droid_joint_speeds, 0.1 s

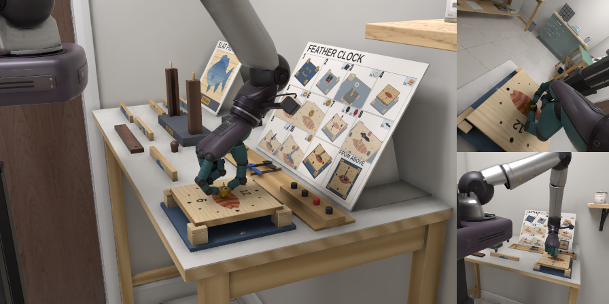R joints 40 66 30 94 128 -72 1, 391 -192 47, -1 -1 -100, -95 -32 1, 10, tips 18 29 106, 19 64 108, 6 45 63, -10 43 56, -22 42 51. Torso joints 843. Base. Camera 240 -1010 410, 19 93 -32, 98 -20 -2

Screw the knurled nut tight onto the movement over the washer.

[0.10, 0.06, 0.02, -0.18, 0.35, -0.08, 0.27, 1.00, 0.000, 0.000, 0.000, 0.000, 0.000, 0.000, 0.000, 0.000, 0.000, 0.000, 0.000, 0.000, 0.000, 0.000, 0.000, 0.000, 0.000, 0.000, 0.00]
